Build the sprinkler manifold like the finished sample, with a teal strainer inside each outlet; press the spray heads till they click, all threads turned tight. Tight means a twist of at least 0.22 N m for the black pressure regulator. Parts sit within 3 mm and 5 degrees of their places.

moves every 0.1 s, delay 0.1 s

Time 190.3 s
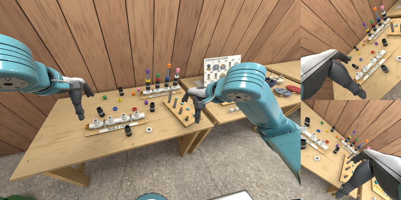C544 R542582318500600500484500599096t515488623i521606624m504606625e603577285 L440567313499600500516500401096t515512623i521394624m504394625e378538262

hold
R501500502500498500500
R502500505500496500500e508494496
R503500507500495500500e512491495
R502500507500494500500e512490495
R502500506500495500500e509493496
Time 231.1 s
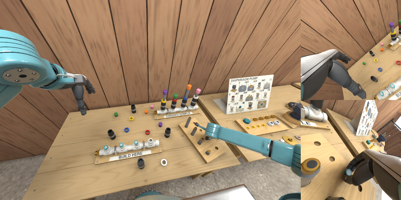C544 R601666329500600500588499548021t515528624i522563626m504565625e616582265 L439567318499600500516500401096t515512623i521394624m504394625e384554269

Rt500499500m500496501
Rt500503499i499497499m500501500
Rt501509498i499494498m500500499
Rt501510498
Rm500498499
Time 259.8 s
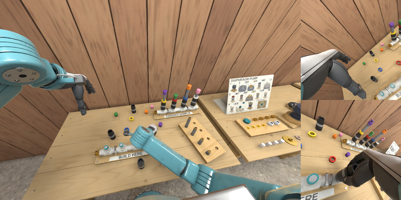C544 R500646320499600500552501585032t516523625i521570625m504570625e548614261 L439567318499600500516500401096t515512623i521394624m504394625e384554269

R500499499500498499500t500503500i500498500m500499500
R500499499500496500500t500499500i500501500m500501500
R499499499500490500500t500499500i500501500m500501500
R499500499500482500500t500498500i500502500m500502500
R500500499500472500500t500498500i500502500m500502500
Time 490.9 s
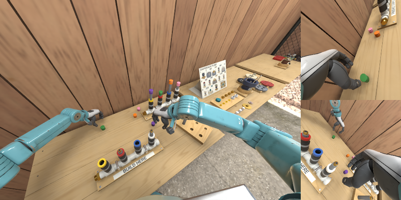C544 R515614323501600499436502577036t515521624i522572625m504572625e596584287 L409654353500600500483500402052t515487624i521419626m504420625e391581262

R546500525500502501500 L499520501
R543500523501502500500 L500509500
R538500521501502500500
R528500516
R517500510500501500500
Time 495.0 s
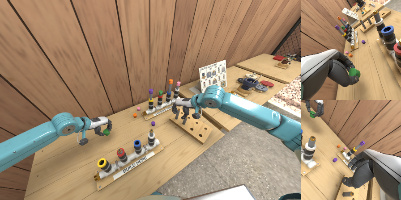C544 R540613337500600500439500579036t515521624i522572625m504572625e615572277 L438631321500600500442500419022t515475624i522437625m505437625e377575246

L534476465499512499500
L533476465499511499500
L532477466499510499500
L529483470499508500500t503485496
L523490476499505500500
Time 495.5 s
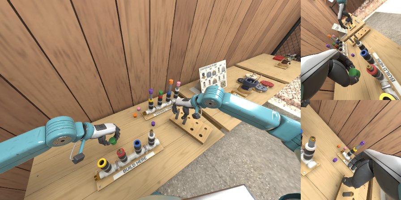C544 R540614337500600500439500579036t515521624i522572625m504572625e615572277 L455618302500600501426501433022t515474624i522437625m505437625e376573247

L514500485500503500500
L506508493t501488497i499508498m500504499
L502507497499501499500t501490498i499506498m500503499
hold
hold
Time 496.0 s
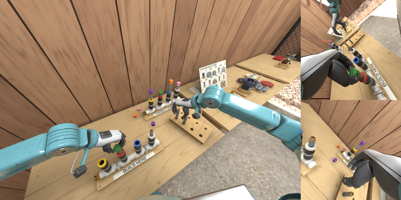C544 R540614337500600500439500579036t515521624i522572625m504572625e615572277 L462618294500600500423500437023t516474624i521437625m505437625e377575248

hold
hold
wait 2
L501502501501500502500
L501505502501500504500
L502506502501500504500
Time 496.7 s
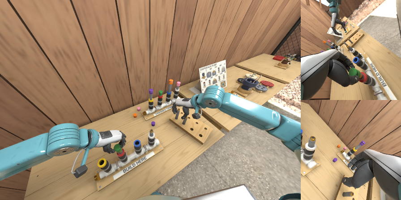C544 R540614337500600500439500579036t515521624i522572625m504572625e615572277 L462618295499600501422499437023t516475624i521437625m504437625e378575248

L501506502500500503500
L500505501500500502500
L500504500
L500504500
L500505500
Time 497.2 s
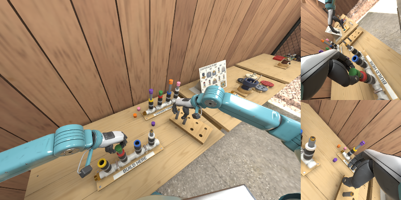C544 R540614337500600500439500579036t515521624i522572625m504572625e615572277 L462621295495600501423497437023t516475624i521437625m505437625e380577250

L500505500
L500505500
hold
hold
hold
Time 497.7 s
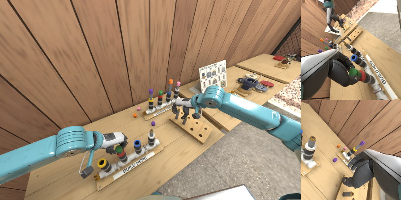C544 R540614337500600500439500579036t515521624i522572625m504572625e615572277 L462623295495600501423497437023t516475624i521437625m504437625e380578249

L500500500500501500500t500495499i500503499m500502499
L500500500500502500500t501500500i500501500m500501500
L500500500500502500500t500501500i500499500m500499500
L499500500500502500500t500501500i500498500m500498500
L499500500500502500500t500501500i500497500m500497500
L499500499500503500500t500502500i500497500m500497500
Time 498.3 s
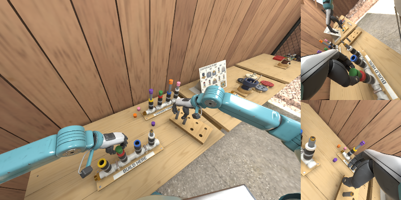C544 R540614337500600500439500579036t515521624i522572625m504572625e615572277 L462623295495600501421497439026t516477624i521435625m504435625e379577249

L499500499500503500500t500507500i500492500m500490500
L499499499500502500500t499505500i500492500
L500495500
L500491500
L500489500500500497500i500499501
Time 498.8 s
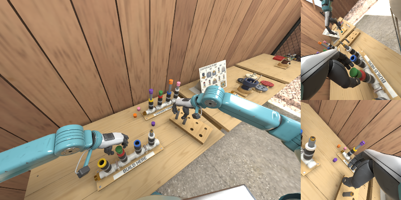C544 R540614337500600500439500579036t515521624i522572625m504572625e615572277 L462622295495600501418497442041t515482624i521426625m504425625e379576249

L500488500499500495500
L500492499i500499500
hold
hold
hold
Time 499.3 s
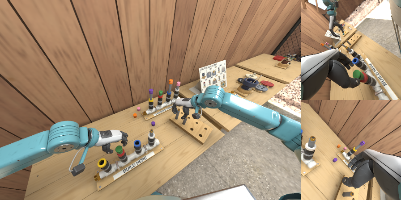C544 R540614337500600500439500579036t515521624i522572625m504572625e615572277 L462618295499600500418500442043t515483624i521424625m504425625e377574248

L500501500t500497500i500502500m500502500
Lt500494500i500505500m500504500
L500502500
Lt500495500i500504500m500504500
L500501500t500496500i500504500m500504500
L500501500t500496500i500504500m500504500
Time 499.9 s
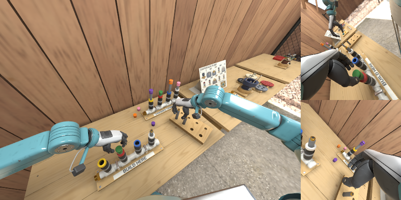C544 R540614337500600500439500579036t515521624i522572625m504572625e615572277 L462619295499600500418500442033t515477624i521429625m504429625e377575248

Lt500496500i500504500m500504500
L500501500t500495500i500504500m500504500
L500501500t500495500i500504500m500504500
L500502500t500495500i500504500m500504500
Lt500496500i500504500m500504500
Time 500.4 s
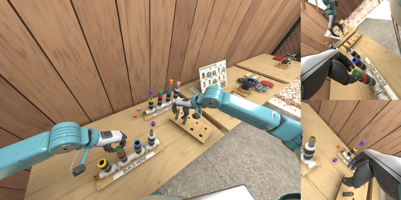C544 R540614337500600500439500579036t515521624i522572625m504572625e615572277 L462619295499600500418500442020t515470625i521435625m504435625e378575248

L500501500t500495500i500504500m500504500
L500501500t500495500i500505500m500504500
L500503500i500505500m500504500
L500505500t500499499i500501500m500499500
L500507500t500492497i500505498m500502499
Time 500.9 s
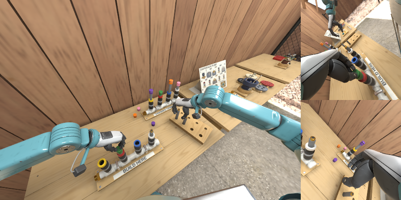C544 R540614337500600500439500579036t515521624i522572625m504572625e615572277 L462620295499600500418500442007t516464625i521442625m504441625e378575248

L499511500t500493498i500503499
L499514500m500502500
L499515500
L499517500
hold
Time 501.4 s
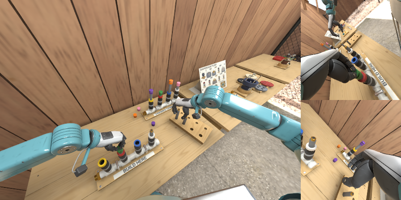C544 R540614337500600500439500579036t515521624i522572625m504572625e615572277 L462621296500600502418501442003t514463624i521445624m504443624e378576248

L499518500
hold
hold
L498510500
L499502500
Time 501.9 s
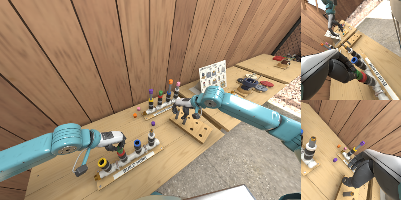C544 R540614337500600500439500579036t515521624i522572625m504572625e614572277 L462621295499600501418500442003t514464624i521447624m504444624e378576249

L499492500
L500485500e497490504
L500487500t501496499i499502500m500501500
Lt501496499i499503499
Lt500502501i500499500m499500500
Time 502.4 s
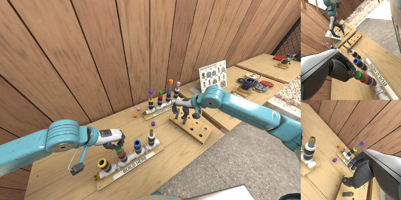C544 R540613337500600500439500579036t515521624i522572625m504572625e615572277 L462616295499600500418500442000t515457623i521446625m504444625e377573249

Lt500505502i500498501m500500501
R500501501t500497500i500504500m500503500 L500499500t500508502i500495501m500497501
R502502505500499500500t500495500i500505500m500505500 L498494501t500512501i500491501m500491501
R504505510500498500500 L493489504500498500500t500516500i500486500m500486500
R507509519500496500500 L479489513500495500500t500514500i500487500m500487500
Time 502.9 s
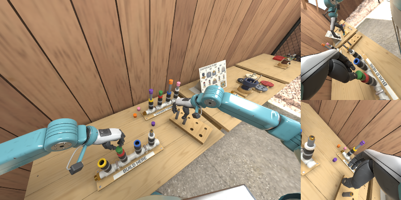C544 R541614339500600500439500579043t515518624i522576625m504576625e614572277 L461615295499600500418500442014t515467625i521438626m504438626e377573249

R510513528500493500500 L465492521500492500500
R513516536500489500500 L457496527501489500500
R515519541500486500500 L453500529501486500500t500502500
R516520544500484500500 L451501530500484500500
R516520543501485500500 L451501529500484500500
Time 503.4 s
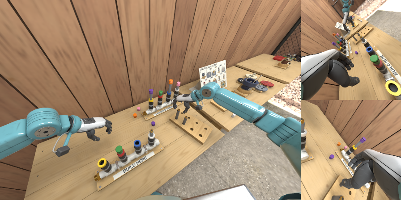C544 R547622356500600499425501566046t515516624i522577625m504577625e609574282 L441612308499600501431500427036t515479625i521428626m504427626e371566243

R515521538501487500500 L451501530500484500500
R512521531501490499500 L451502529500484500500
R508519519501494499500 L451501530501484500500
R504514509 L452501529501485501500
R502508502 L455501527500487501500
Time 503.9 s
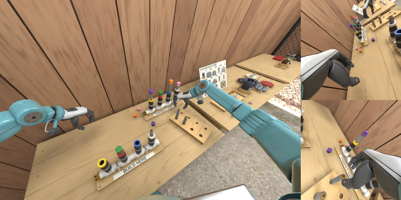C544 R553633371500600499414500551046t515516624i522577625m504577625e594576294 L415613324500600500455500411036t515479625i521428626m504427626e369563239

L459501525500490500500
R501501500 L469501519501493500500
L481501511501496501500
L491500505
hold
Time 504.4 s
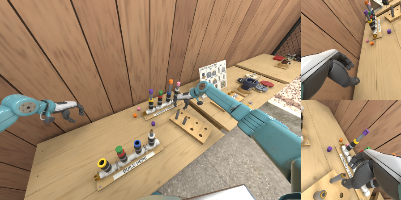C544 R554634372500600500414500551046t515516624i522577625m504577625e593577294 L399613334500600500468500405036t515479625i521428626m504427626e370563242

hold
hold
R500505500t501505500i500495500m500495500
R500511500
R500518500t500505500i500495500m500495500
R500523500t500504500i500495500m500495500
